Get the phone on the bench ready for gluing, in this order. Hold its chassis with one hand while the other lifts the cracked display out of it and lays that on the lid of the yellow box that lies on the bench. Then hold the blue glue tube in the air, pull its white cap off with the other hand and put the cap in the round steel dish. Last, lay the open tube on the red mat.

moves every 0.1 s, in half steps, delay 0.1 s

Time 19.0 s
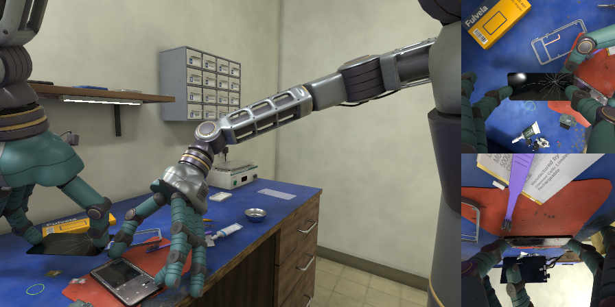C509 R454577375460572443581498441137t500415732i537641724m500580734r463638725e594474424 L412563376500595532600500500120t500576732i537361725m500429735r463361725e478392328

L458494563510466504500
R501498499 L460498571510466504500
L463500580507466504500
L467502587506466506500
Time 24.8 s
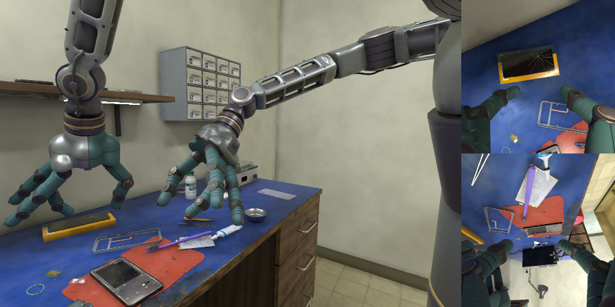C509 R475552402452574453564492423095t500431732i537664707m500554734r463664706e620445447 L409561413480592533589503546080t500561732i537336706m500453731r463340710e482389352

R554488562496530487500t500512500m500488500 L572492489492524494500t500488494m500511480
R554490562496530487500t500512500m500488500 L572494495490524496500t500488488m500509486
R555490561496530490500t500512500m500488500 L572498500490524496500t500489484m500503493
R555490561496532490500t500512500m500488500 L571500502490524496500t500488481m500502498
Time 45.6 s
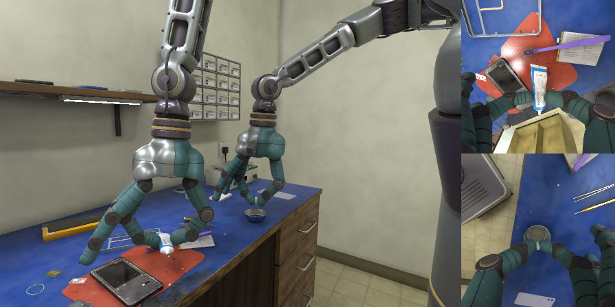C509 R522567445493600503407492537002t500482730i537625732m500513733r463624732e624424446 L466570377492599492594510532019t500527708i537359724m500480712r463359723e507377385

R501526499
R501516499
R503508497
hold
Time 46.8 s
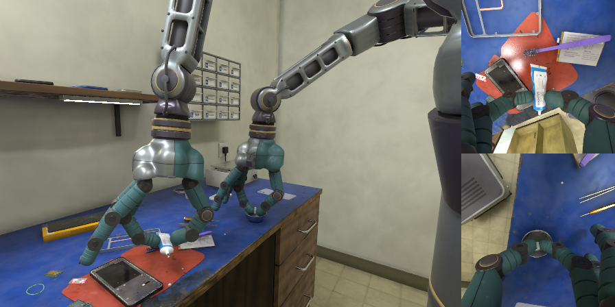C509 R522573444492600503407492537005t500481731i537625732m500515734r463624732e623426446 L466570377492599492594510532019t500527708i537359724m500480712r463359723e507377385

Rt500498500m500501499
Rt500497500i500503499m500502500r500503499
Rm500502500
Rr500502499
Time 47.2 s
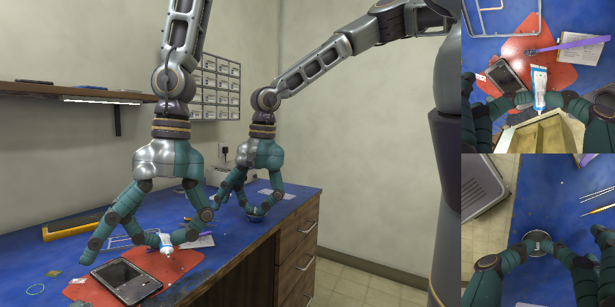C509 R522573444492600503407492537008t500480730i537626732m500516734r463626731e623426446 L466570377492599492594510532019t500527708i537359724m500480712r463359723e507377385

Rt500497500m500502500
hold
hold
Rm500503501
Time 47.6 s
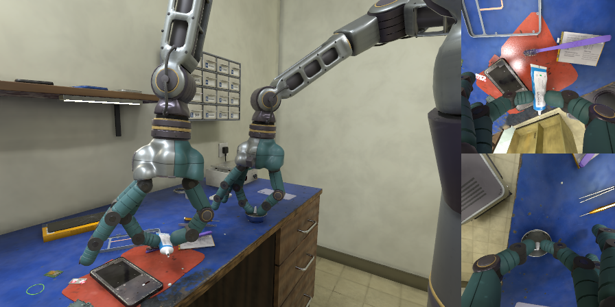C509 R522573444492600503407492537009t500479730i537628731m500516733r463627731e623426446 L466570377492599492594510532019t500527708i537359724m500480712r463359723e507377385

R503496497t500497501 Lt500498499m500505497r500499500
R503492497
R501490499
Rt500497502i500537475m500505501r500538476
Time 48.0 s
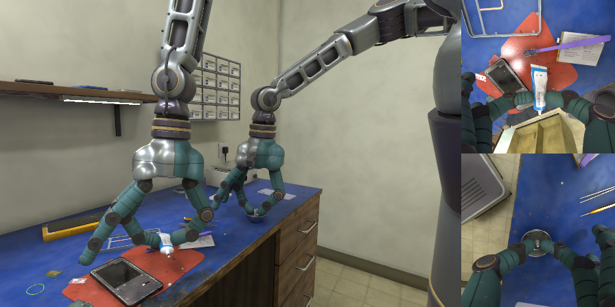C509 R522573444492600503407492537012t500477730i537628731m500518734r463627731e624426446 L466570377492599492594510532019t500528708i537359724m500481711r463358723e507377385

Rt500500501i500535477m500498499r500536477
Rt500506498i500518488m500489496r500518488
Rt500512495i500494504m500480492r500492505
R503484497t500499501i500505496m500506502r500505496 L501504499
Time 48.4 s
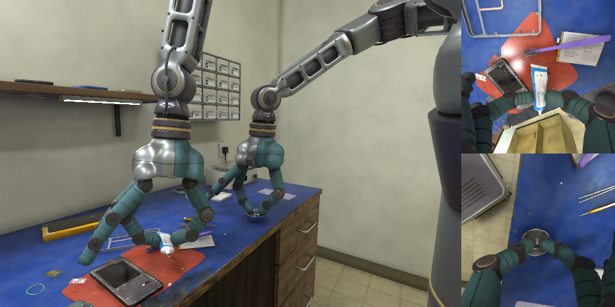C509 R522572444492600503407492537004t500479730i537658712m500512731r463658712e624426446 L466570377492599492594510532019t500528709i537359724m500481711r463358723e507377385

R501462499 L501520499
R504440499 L503532497
R509440495i500503497r500502498 L504528499
R509464495 L504512499
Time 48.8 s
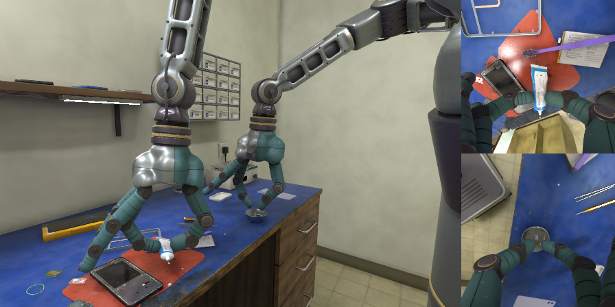C509 R523564444492600504407491537014t500478731i537661709m500520734r463664707e627419446 L466576377492599491594510532019t500528709i537359724m500481711r463358723e503382386

hold
Ri500504496
R501498499
Lt500497498m500503499
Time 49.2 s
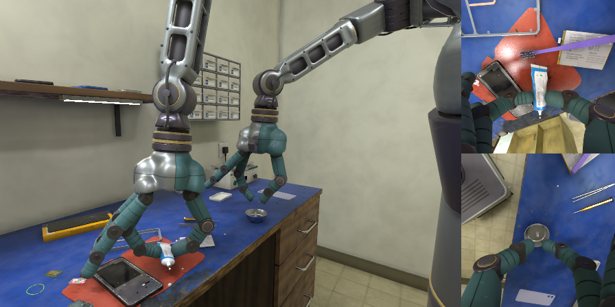C509 R523562444492600503407492537015t500477732i537661709m500521734r463664707e627419446 L466577377492599492594510532019t500528709i537359724m500481711r463358723e503382386

R504492496 L501500499
R513478490 L501512499
R523462484 L503522497
R530450479 L503522497
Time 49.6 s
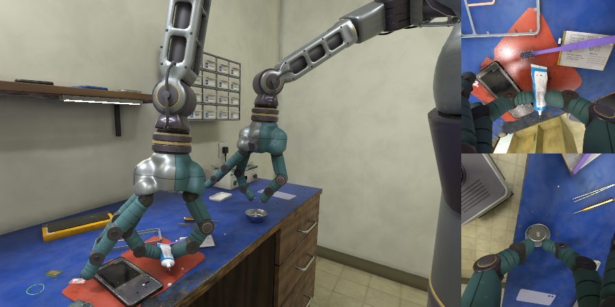C509 R525559443492600503407491537015t500477732i537661710m500521734r463664707e629415446 L466579377492599491594510532019t500528708i537359724m500480711r463358723e501385387

R534446478 L501514499
R533448480 L501504499
R530452479
R526458481 L501498499501500499500
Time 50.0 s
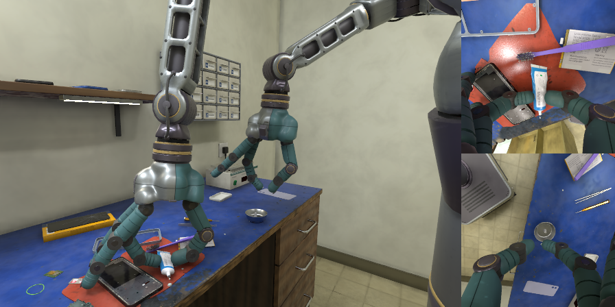C509 R531549438491600504407490537015t500477732i537661710m500521734r463664707e636406445 L466582377492599491594511532019t500528708i537358723m500480711r463358723e499387387

R522464485
R514478492
hold
hold
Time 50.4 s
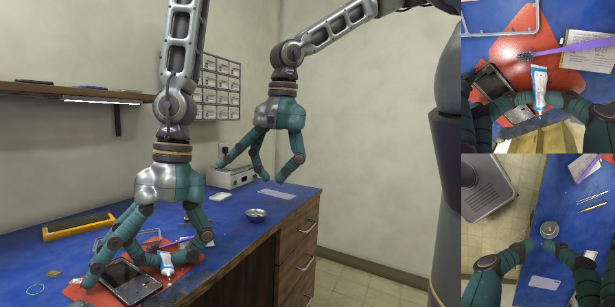C509 R535543436492600504407491536015t500477732i537661710m500521734r463664707e639402445 L466582377491599492594511532019t500528708i537358723m500480711r463358723e499387386

hold
Lm500502500
Lt500499500m500501500
Lt500501500i500501500m500499500
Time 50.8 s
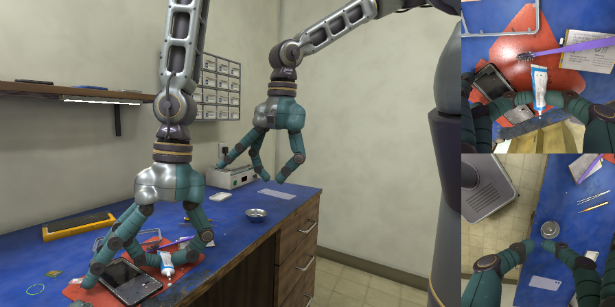C509 R535543436492600503407492537015t500477732i537661710m500521734r463664707e639403445 L466582377491599492594511532019t500528708i537358723m500480711r463358723e499387386

Lt500502500i500501500m500499499
Lt500503499i500500501m500498499
Lt500503500i500500501m500497500
Lt500506500i500495497m500492500r500495497
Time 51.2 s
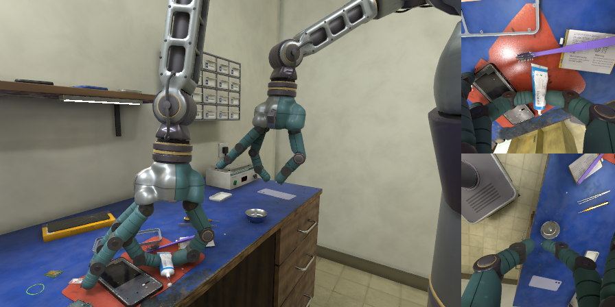C509 R535543436492600503407492537015t500477732i537661710m500521734r463664707e639403445 L466582377492599492594511532023t500530708i537357723m500479711r463358723e499387386

Lt500506500i500491494m500490500r500487491
Lt500503500i500489492r500484488
Li500485488r500486489
L503496497i500488490r500490492
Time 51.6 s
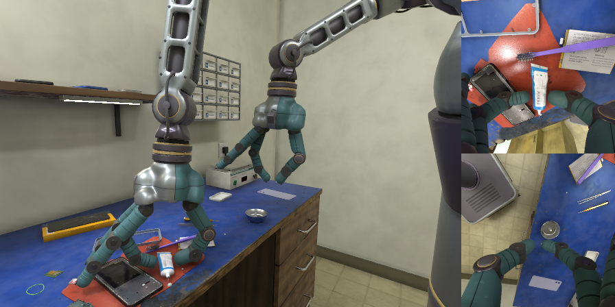C509 R535543436492600503407492537015t500477732i537661710m500521734r463664707e639403445 L466582377492599492594510532038t500535708i537347716m500469711r463344713e499387386

hold
Li500496497
Lr500499499
Lr500499499
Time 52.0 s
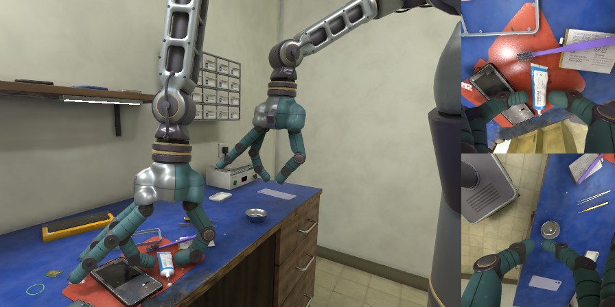C509 R535543436492600503407492537015t500477732i537661710m500521734r463664707e639403445 L466582377492599492594510532039t500535708i537336706m500468711r463337707e499387386

L501494499
L501490499
L501476499
L503462497
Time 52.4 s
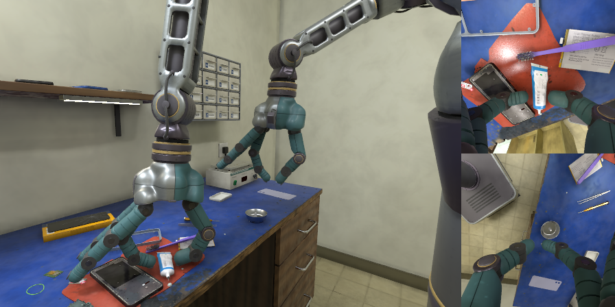C509 R535543436492600503407492537015t500477732i537661710m500521734r463664707e639403445 L466581377492599492594510532039t500535708i537336707m500468711r463336707e500386385

L506444497
L509432495
L516422488
L522420482
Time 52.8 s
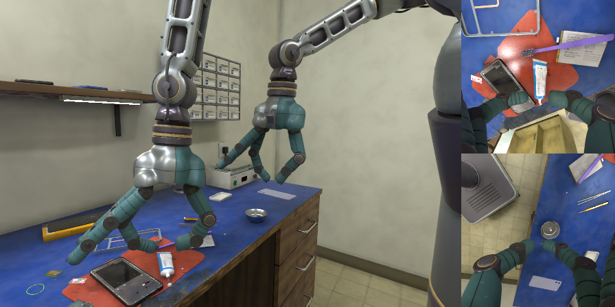C509 R535543436493600503407492537015t500477732i537661710m500521734r463664707e639403445 L467569376492599493594510532039t500535708i537336707m500468711r463336707e508374382

L527424479
R501496499 L526432481
L524444482
L519454485
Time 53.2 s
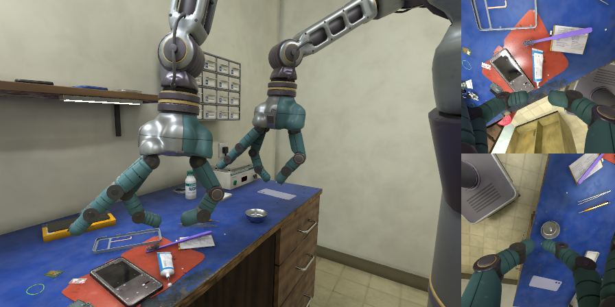C509 R535543436493600503407492537015t500477732i537661710m500521734r463664707e639403445 L472554373492599494594510532039t500535708i537336707m500468711r463336707e519362376

L513474490
hold
hold
hold
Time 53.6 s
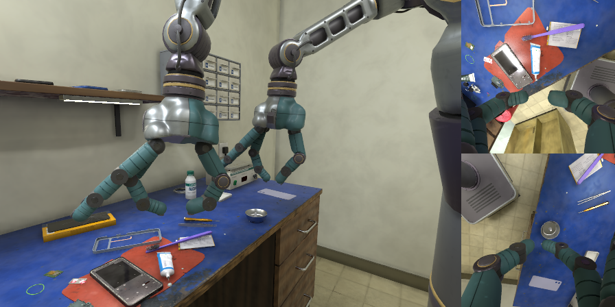C509 R535543436492600503407492537015t500477732i537661710m500521734r463664707e639403445 L474550371492599493594510532039t500535708i537336707m500468711r463336707e522359376

hold
hold
hold
L501496499
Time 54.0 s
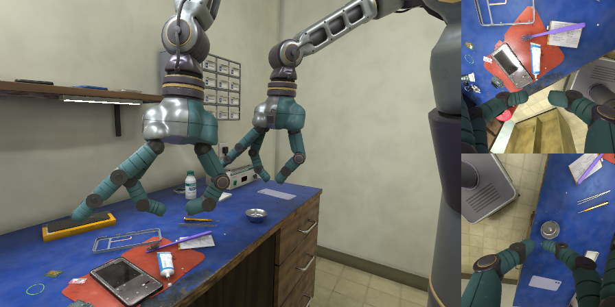C509 R535543436492600503407492537015t500477732i537661710m500521734r463664707e639403445 L474550371492599492594510532039t500535708i537336707m500468711r463336707e522360376

hold
hold
hold
hold
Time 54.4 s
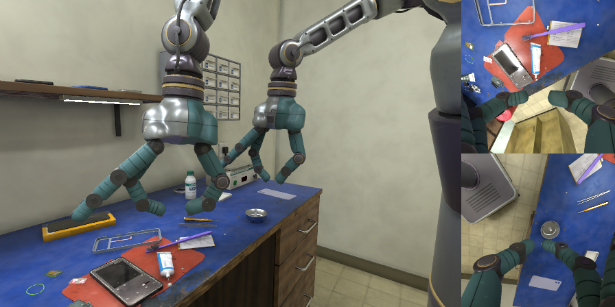C509 R535543436492600503407492537015t500477732i537661710m500521734r463664707e639403445 L474550371492599492594510532039t500535708i537336707m500468711r463336707e522360376

hold
hold
hold
hold
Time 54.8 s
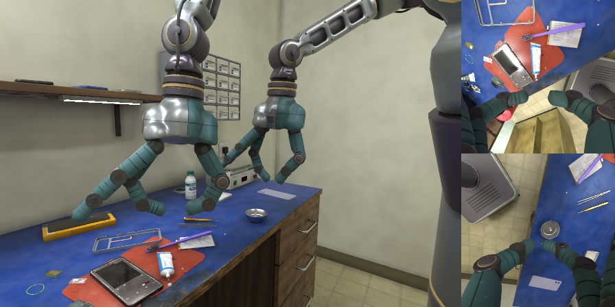C509 R535543436492600503407492537015t500477732i537661710m500521734r463664707e639403445 L474550371492599492594510532039t500535708i537336707m500468711r463336707e522360376

done
